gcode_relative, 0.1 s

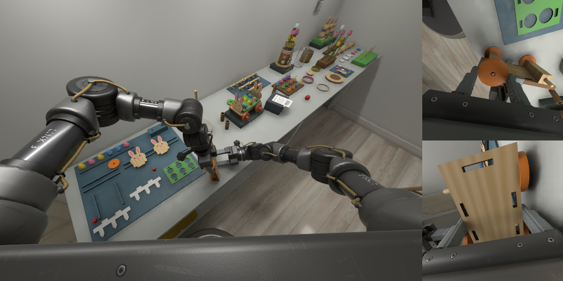R 503 -27 71, -8 98 -17, 2 -17 -99, 99. L 441 -7 144, 2 -20 -98, 100 8 0, 55. Base. Camera 123 -2 750, 59 -2 -81, -3 -100 0

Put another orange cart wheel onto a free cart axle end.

T1 G91 G1 X0.0 Y0.0 Z0.0 A0.0 B0.0 C0.0 S89.5
T2 G91 G1 X0.1 Y-0.9 Z-5.0 A0.0 B0.0 C0.0 S45.6
